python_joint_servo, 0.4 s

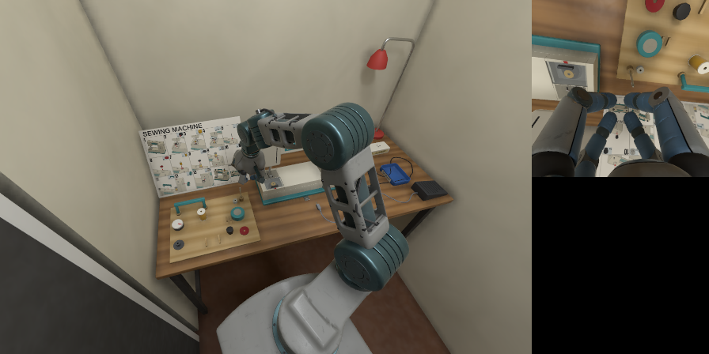R joints 76 -90 27 98 5 39 -32, 571 -69 908, 29 0 -96, 71 67 22, 21, tips 0 -20 158, 20 0 158, 0 20 157, -20 0 157. Torso joints 561. Base. Head -26 47. Camera 10 128 1533, 61 -30 -73, -44 -90 0
arm.servo_j([1.333, -1.577, 0.471, 1.703, 0.086, 0.678, -0.561])
arm.gripper.move(0.021)
arm.move_thumb(0.000, -0.020, 0.158)
arm.move_index(0.020, 0.000, 0.158)
arm.move_middle(0.000, 0.020, 0.157)
arm.move_ring(-0.020, 0.000, 0.157)
torso.move(0.561)
base.move(0.000, 0.000, 0.000)
head.move(-0.455, 0.826)

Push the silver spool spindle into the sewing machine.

arm.servo_j([1.044, -1.266, 0.755, 1.399, 0.004, 0.980, -0.555])
arm.move_index(0.021, 0.000, 0.157)
